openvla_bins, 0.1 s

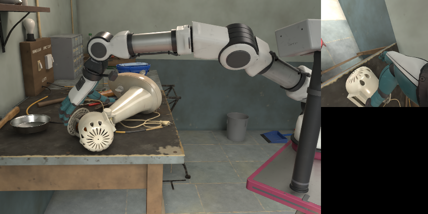R -228 22 942, 15 66 74, -88 43 -21, 96, tips 14 -36 107, 21 130 107, 4 130 109, -12 129 105. Camera 457, 3 -95 -30

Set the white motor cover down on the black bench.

128 135 133 135 130 123 255 128 128 128 128 128 128 128 128 128 128 128 128
